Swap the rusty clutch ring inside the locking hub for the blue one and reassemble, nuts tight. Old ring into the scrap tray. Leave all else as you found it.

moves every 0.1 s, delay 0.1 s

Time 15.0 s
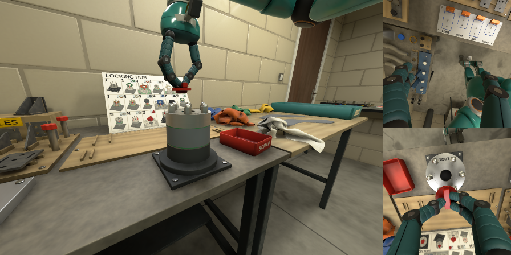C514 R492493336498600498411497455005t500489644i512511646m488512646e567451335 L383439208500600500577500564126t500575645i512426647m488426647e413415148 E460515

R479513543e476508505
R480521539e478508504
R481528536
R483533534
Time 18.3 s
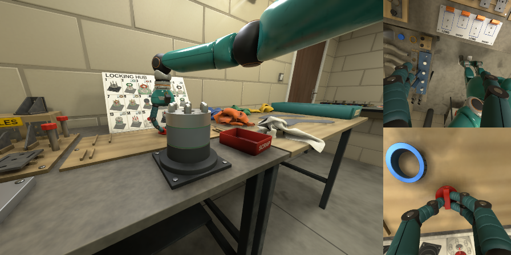C514 R472533377497600499411497455009t500487645i512513646m488514646e536472337 L383439208500600500577500564126t500575645i512426647m488426647e413415148 E460515

hold
hold
R500499500t500499500
R500487500501504499500
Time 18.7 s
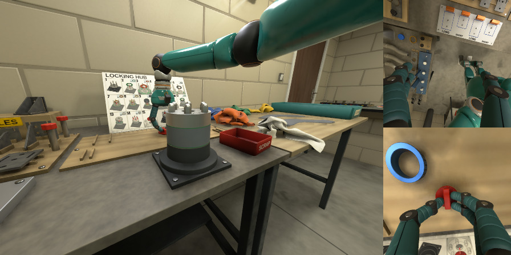C514 R472533377498600499411497455012t500485644i512515646m488515646e536472337 L383439208500600500577500564126t500575645i512426647m488426647e413415148 E460515

R500472500501509498500i500501500
R502463495501522498500t500498500i500502500m500501500
R505463490500537498500t500498501
R508470485500545499500t500498501m500502501
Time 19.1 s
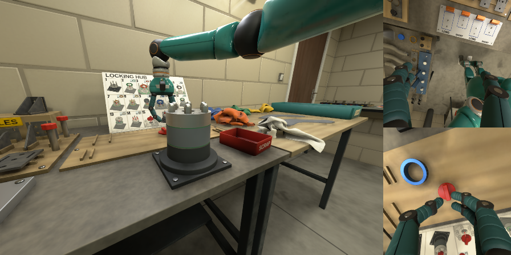C514 R473521375500600500402500478015t500484644i512516646m488516646e536467337 L383439208500600500577500564126t500575645i512426647m488426647e413415148 E460515

R510477480500548500500i500501501e520486502
R512480477499549500500e522486501
R513481475499549500500t500499500e522488500
R513481474500549500500e522488499
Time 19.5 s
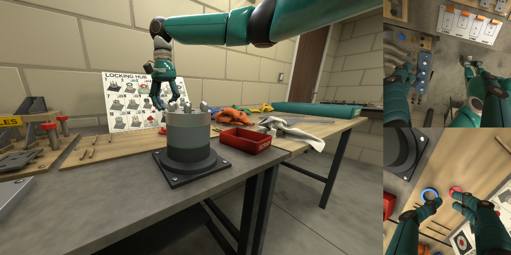C514 R477511366500600500412500548018t500482645i512517647m488517647e544461338 L383439208500600500577500564126t500575645i512426647m488426647e413415148 E460515

R513481474500549500500
R513480474499548500500
R514482474499549500500
R516485474499549500500
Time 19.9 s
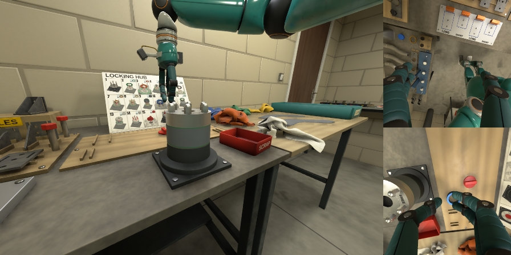C514 R483502355500600500467499594018t500482645i512517647m488517647e553456337 L383439208500600500577500564126t500575645i512426647m488426647e413415148 E460515

R519487473499549500500e523487495
R525492471500549500500
R530496470500549500500
R532501470499549500500
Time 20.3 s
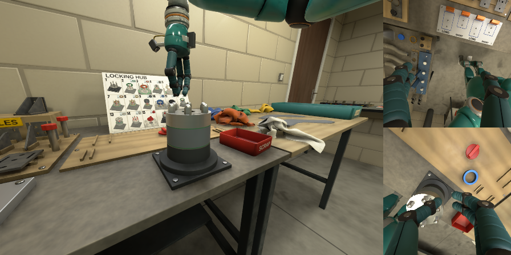C514 R493498342500600501540499592019t500481645i512517647m488517647e564451335 L383439208500600500577500564126t500575645i512426647m488426647e413415148 E460515

R531502472499547500500
R524504478499536500500
R516506485499521500500
R508505492499510500500
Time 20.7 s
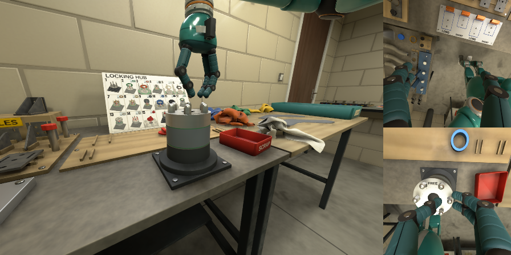C514 R504499331500600500585500553019t500481645i512517647m488517647e577449331 L383439208500600500577500564126t500575645i512426647m488426647e413415148 E460515

hold
hold
hold
hold
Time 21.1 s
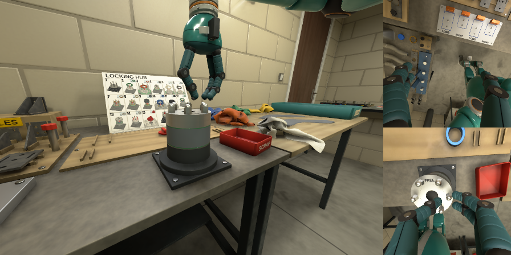C514 R505500330500600500587501549019t500481645i512517647m488517647e580448330 L383439208500600500577500564126t500575645i512426647m488426647e413415148 E460515

R501506499
R501513499
R501514499
R501511499t500504501i500495500m500495500
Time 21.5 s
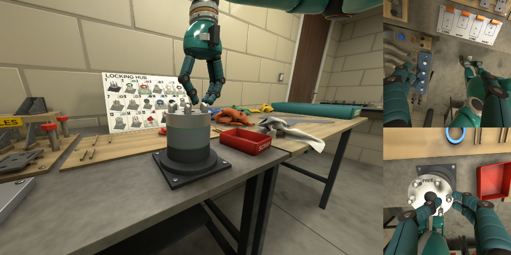C514 R506503329500600500587500549019t500481645i512517647m488517647e580449330 L383439208500600500577500564126t500575645i512426647m488426647e413415148 E460515

Rt500504501i500494500m500494500
R500502500t500505500i500494500m500494500
Rt500506500i500494500m500494500
Rt500506500i500494500m500494500
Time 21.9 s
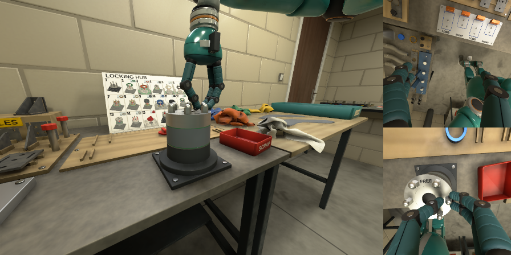C514 R506506329500600500587500549009t500486646i512512647m488512647e580450330 L383439208500600500577500564126t500575645i512426647m488426647e413415148 E460515

Rt500506500i500494500m500498500
R500500500500496500500t500502499i500498499m500497499
R500500500500477500500t500506496i500496497m500494497
R501500499500457500500t500509495i500494496m500491496e500499499
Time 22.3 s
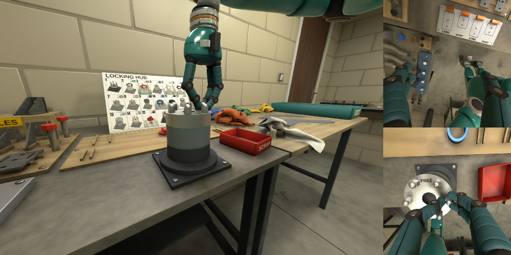C514 R506506329500600500584500555003t500489646i512509647m488510648e580450330 L383439208500600500577500564126t500575645i512426647m488426647e413415148 E460515

R501500499500448500500t500508496i500495497m500493497
R501499500500446500500i500495498
R501499500501446500500t500509496i500494498m500493497
R501499500501446500500
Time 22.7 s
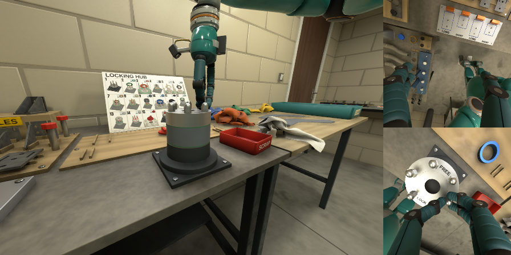C514 R506505329500600500521500598001t500489645i512508646m488509647e581450330 L383439208500600500577500564126t500575645i512426647m488426647e413415148 E460515

R502499501500445500500t500510496m500492497e502500499
R502499501500445499500
R501499501500446500500
R501500502500446500500
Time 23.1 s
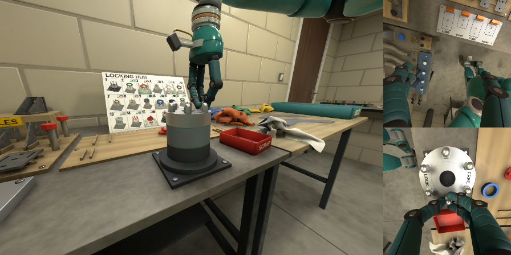C514 R507505329500600500442500582001t500490645i512507646m488508646e581451330 L383439208500600500577500564126t500575645i512426647m488426647e413415148 E460515

R501499502500446500500e501499499
R500499502500446499500
R500499502500446500500
R500499502500445500500
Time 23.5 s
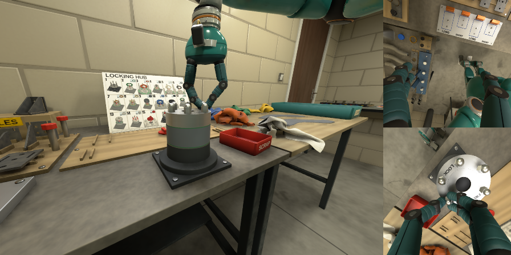C514 R507505329500600500401500514001t500490645i512507646m488508646e581451330 L383439208500600500577500564126t500575645i512426647m488426647e413415148 E460515

R500499502500446500500
R499500502500446500500
R499499502500446500500e499501501
R498499502500446500500
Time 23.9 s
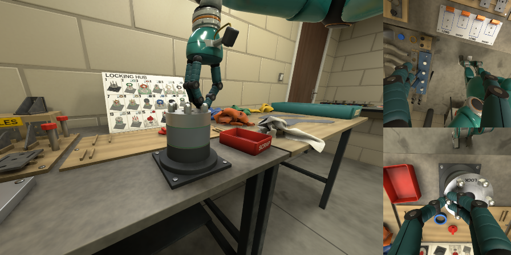C514 R507505330500600500423500437001t500490645i512508647m488508647e581453330 L383439208500600500577500564126t500575645i512426647m488426647e413415148 E460515

R498500501501446500500
R498500501501445500500t500510495i500493497e498500502
R498500501500445500500
R498499500500446500500
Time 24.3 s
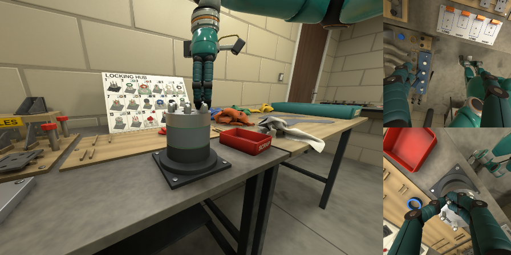C514 R507505330500600500494500400000t500490645i512508647m488508647e581453331 L383439208500600500577500564126t500575645i512426647m488426647e413415148 E460515

R498499500500446500500
R498500499500446500500
R499499499500446500500e498502501
R499499499500449500500
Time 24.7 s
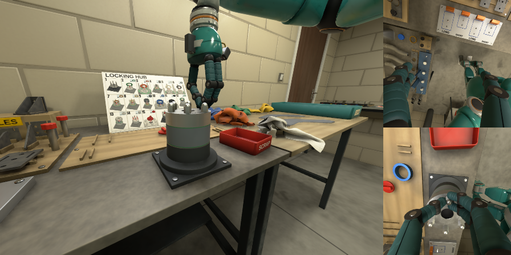C514 R506505330500600500569500427000t500491645i512508647m488508647e580455331 L383439208500600500577500564126t500575645i512426647m488426647e413415148 E460515

R499499500500468500500
R500499500
hold
hold
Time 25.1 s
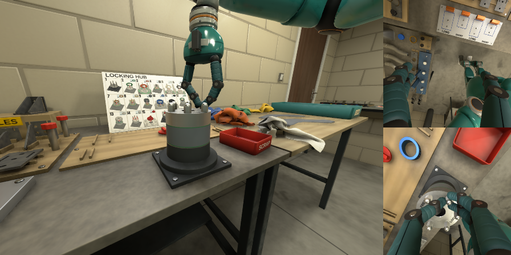C514 R506505330500600500591500458000t500491645i512508647m488508647e580456332 L383439208500600500577500564126t500575645i512426647m488426647e413415148 E460515

R500500500500499500500t500505498i500496498m500496498
R500500500500498500500t500499500i500499500m500499500
Rt500498500i500502500m500502500
R501500500500505500500t500497500i500503500m500503500
R501499501500526500500t500497500i500504500m500504500
